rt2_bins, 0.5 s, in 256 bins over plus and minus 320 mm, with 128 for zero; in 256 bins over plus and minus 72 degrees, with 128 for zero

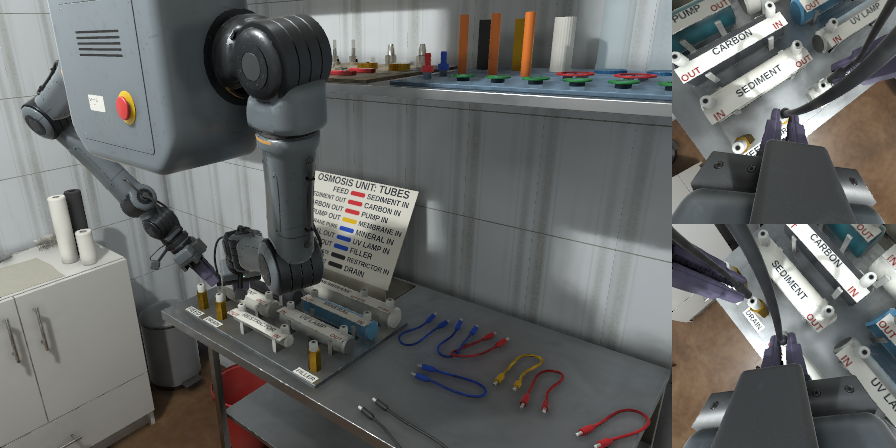R 283 238 975, 28 48 -83, 87 -50 1, 11. L 278 350 973, 41 -41 -82, -71 -71 0, 12. Base. Camera -459 -790 1615, 69 63 -35, 67 -74 -3

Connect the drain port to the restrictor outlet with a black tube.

0 128 128 125 128 128 128 254 128 128 125 128 128 129 255 128 128 128
